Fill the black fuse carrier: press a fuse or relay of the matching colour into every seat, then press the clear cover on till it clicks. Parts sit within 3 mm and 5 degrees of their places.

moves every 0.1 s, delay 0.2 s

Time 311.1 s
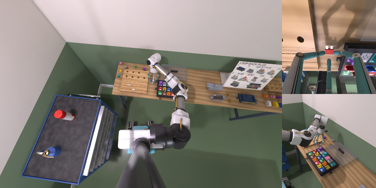C569 R534762388498594467583483447028t500478699i519512699m485509698e579692330

R567478481501467493500e550451489
R573489480499464492500e548459484
R576495479498462492500e545472479
R577498479496462491500e541481475
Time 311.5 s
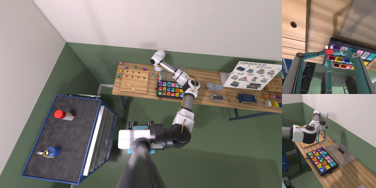C569 R551749384512595471593479471028t500478699i519512699m485509698e594675329

R577499479494462490500e539488472
R577499479492463489500e536492472
R577500479490463488500e535494470
R578500479488464487500e533495469
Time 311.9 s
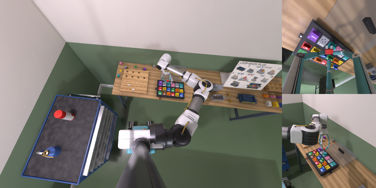C569 R577748378532592478595470512028t500478699i519512699m485509698e608667321

R577499479487465486500e531495468
R575501479485466486500e529496469
R571504481485469486500e525498470
R559511484486475488500e519502477
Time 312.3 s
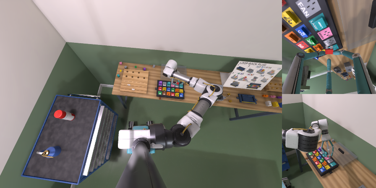C569 R607748372554583486573462557028t500478699i519512699m485509698e622664309

R544518488489482491500e511505484
R526524492493489494500
R512525496
R503525497
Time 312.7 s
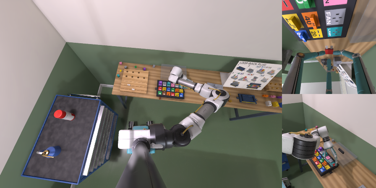C569 R625750368566574491551464578028t500478699i519512699m485509698e626664304

R499524498
R493518499
R488511500
R488503501501499503500
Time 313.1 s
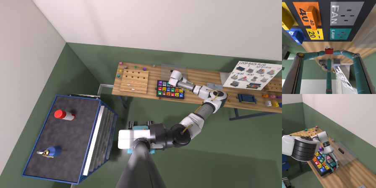C569 R629761366569572491546465582028t500478699i519512699m485509698e625669304

R491497500501500506500
R496492499502500512500
R497489499502500517500
R497488499503500523500
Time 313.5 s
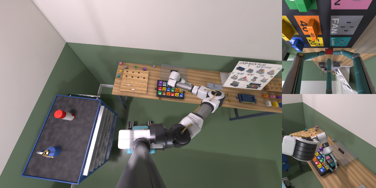C569 R626763367567574492547466582028t500478699i519512699m485509698e624670304

R496488499503500526500
R494490500503500528500
R493492500503500528500
R494495500503500520500
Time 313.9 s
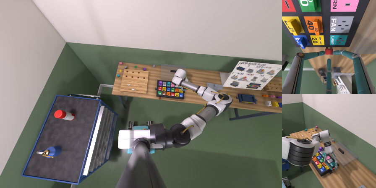C569 R624761367549587494553475581028t500478699i519512699m485509698e631666296

R496495500502500512500
R498489498501498505500
R498482496501493502500
R487478490502477502500
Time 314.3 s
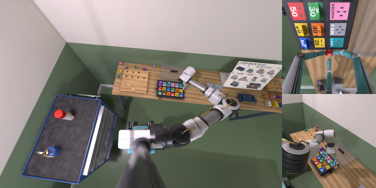C569 R621760368526596497558487580028t500478699i519512699m485509698e635663288

R472479483503460503500
R460481478505446502500
R454483475507440500500
R452484474508438497500
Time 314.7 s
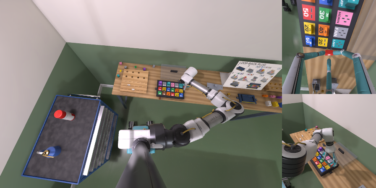C569 R617754366523597504541487590028t500478699i519512699m485509698e638661282

R452485474509438494500
R452486475511438491500
R454489476512441488500
R461498480511452488500
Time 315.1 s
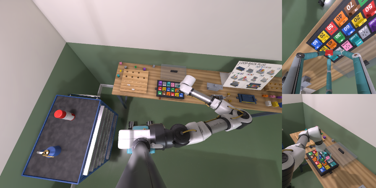C569 R600748359514595528467478592028t500478699i519512699m485509698e643659265

R471508484508465490500
R482517491505480494500
R491521496
R497516498
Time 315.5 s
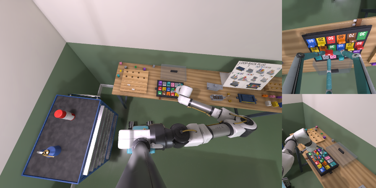C569 R589747355507590544425476562028t500478699i519512699m485509698e644659260

R499508499500499500500
R499502499
hold
hold
